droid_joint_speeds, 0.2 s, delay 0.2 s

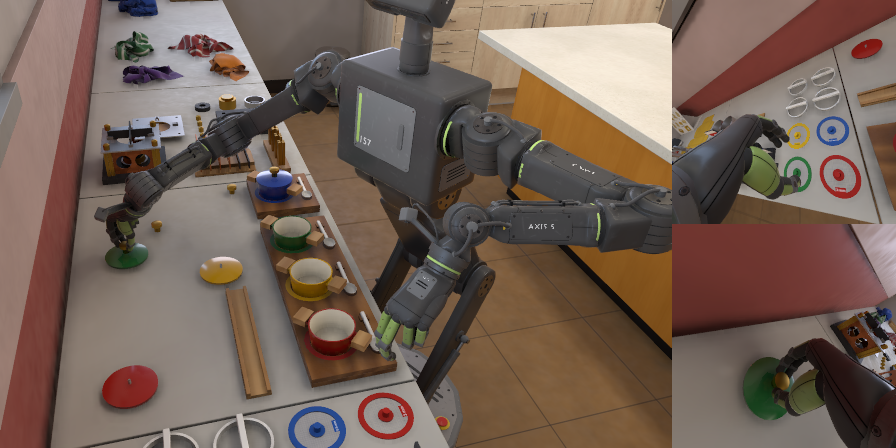R joints 38 42 -41 77 17 -97 99, 513 -444 44, -1 0 -100, 13 -99 0, 20, tips 15 30 123, 24 65 125, 6 66 125, -10 43 56, -22 42 51. L joints 70 91 -72 134 60 -63 51, 387 336 230, 0 1 -100, -100 0 0, 52, tips 15 -13 124, 24 -81 126, 6 -80 125, -10 -40 66, -22 -39 60. Torso joints 459. Base. Camera 969 759 936, -58 -59 -56, -73 68 4

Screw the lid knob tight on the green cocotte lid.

[0.00, 0.00, 0.00, 0.00, 0.00, 0.00, 0.00, 0.95, 0.000, 0.000, 0.000, 0.000, 0.000, 0.000, 0.000, 0.000, 0.000, 0.000, 0.000, 0.000, 0.000, 0.000, 0.000, 0.00, 0.00, 0.00, -0.01, 0.00, 0.00, 0.00, 0.46, 0.000, 0.000, 0.000, 0.000, 0.000, 0.000, 0.000, 0.000, 0.000, 0.000, 0.000, 0.000, 0.000, 0.000, 0.000, 0.000, 0.000, 0.000, 0.00]
